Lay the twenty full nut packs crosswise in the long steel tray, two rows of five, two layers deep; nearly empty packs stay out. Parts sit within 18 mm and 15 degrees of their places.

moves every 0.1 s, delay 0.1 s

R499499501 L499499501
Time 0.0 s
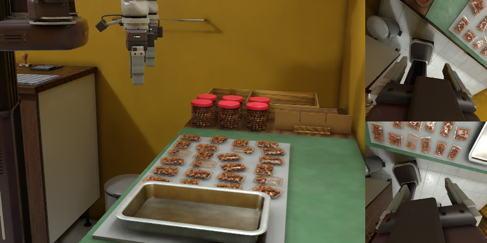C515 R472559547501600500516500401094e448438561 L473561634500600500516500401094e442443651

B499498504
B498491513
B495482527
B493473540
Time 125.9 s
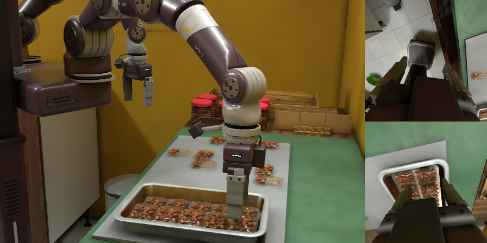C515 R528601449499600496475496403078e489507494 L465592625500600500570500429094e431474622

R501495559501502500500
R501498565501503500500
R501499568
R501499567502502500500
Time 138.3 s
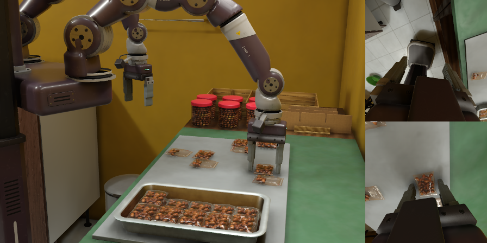C515 R556615530499600500597501474059e511506537 L465592625500600500570500429094e431474622

R499499500500499499479
hold
R499499500500500500500
hold
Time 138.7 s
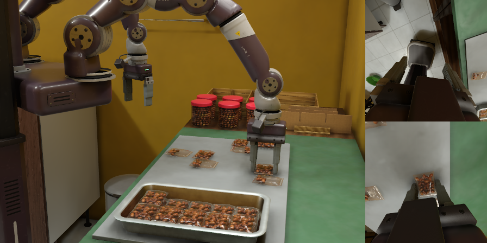C515 R556615530500600500597500475046e511505537 L465592625500600500570500429094e431474622

R499499500500500500492
hold
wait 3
R499489500500500500490
R498479499
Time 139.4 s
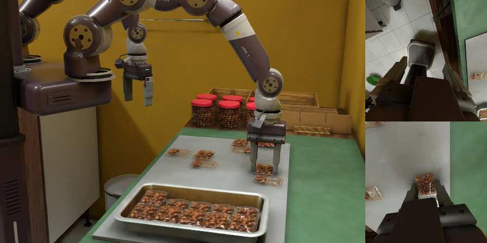C515 R556615530500600500597500475046e511506537 L465592625500600500570500429094e431474622

R495471496
R490468491
R478470478
R466477466
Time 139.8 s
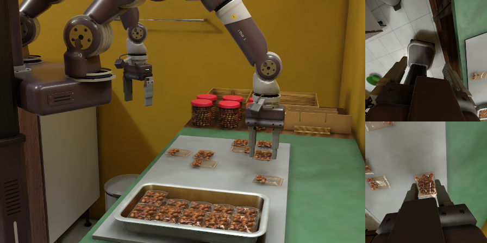C515 R553603527500600500597500475046e507497536 L465592625500600500570500429094e431474622

R457486456
R452494451
R451499450
R451500450500500502500
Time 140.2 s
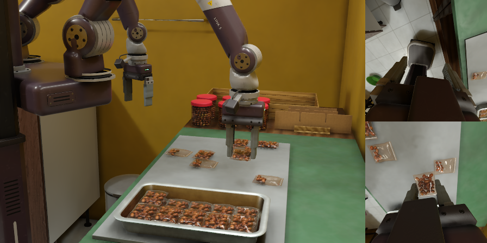C515 R535598508501600501597500475046e497487526 L465592625500600500570500429094e431474622

R450502451500499504500
R449505451500499505500
R450507452501500507500
R453507455501500507500
